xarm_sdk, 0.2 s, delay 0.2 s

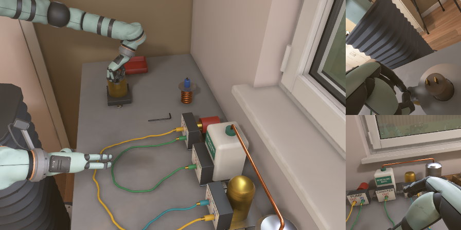R 383 -241 245, 36 70 -61, 89 -45 2, 81, tips 13 -10 103, 18 89 104, 3 90 105. L 462 282 115, 0 0 -100, 84 55 0, 0, tips 15 -31 90, 15 -48 92, 6 -37 54. Base. Camera 473 -740 751, 16 76 -63, 98 -21 1
right.set_servo_cartesian([382.8, -241.1, 244.9, 178.3, -52.1, 64.8])
right.set_gripper_position(850)
right.move_thumb(12.6, -10.3, 103.3)
right.move_index(17.8, 89.0, 104.3)
right.move_middle(3.4, 89.6, 105.3)
left.set_servo_cartesian([461.6, 282.5, 114.5, 179.9, -0.3, 123.2])
left.set_gripper_position(0)
left.move_thumb(15.3, -31.2, 89.9)
left.move_index(15.3, -47.8, 91.8)
left.move_middle(5.6, -36.6, 54.1)
base.move(0.0, 0.0, 0.0)

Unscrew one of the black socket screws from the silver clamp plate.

right.set_servo_cartesian([382.6, -240.6, 245.1, 178.2, -52.0, 64.9])
left.set_servo_cartesian([462.4, 285.2, 113.2, 179.9, -0.1, 178.2])
left.move_thumb(17.0, -44.2, 81.8)
left.move_index(18.6, -33.3, 82.5)
left.move_middle(5.6, -37.6, 53.0)
